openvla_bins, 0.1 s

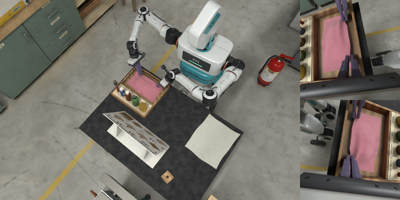R -74 -206 1917, 22 68 70, -61 65 -45, 4. L 66 -111 1867, -39 25 89, 61 -65 45, 8. Base. Camera 1698, -5 -41 -91

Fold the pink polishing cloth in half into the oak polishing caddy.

128 128 128 128 128 128 43 128 128 128 128 128 128 44 128 128 128
